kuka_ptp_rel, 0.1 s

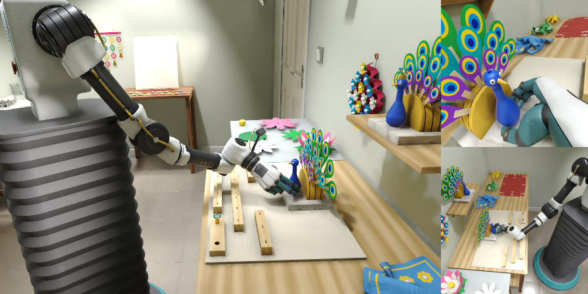R joints 24 3 41 -67 -57 164, 563 -400 832, 70 -31 -64, -37 -93 5, 43, tips 15 17 124, 25 77 126, 6 73 125, -10 43 55, -22 42 51. Torso joints 445. Base. Camera -149 -1041 1332, 53 77 -35, 82 -57 -4

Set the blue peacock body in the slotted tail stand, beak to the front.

PTP_REL {A1 -0.49, A2 -0.04, A3 1.16, A4 0.37, A5 -0.31, A6 -0.71}
GRIP(56.3)
SET_ring({ring_x 1.0, ring_y -3.0, ring_z 1.0})
SET_little({little_x 0.3, little_y -2.2, little_z 2.7})
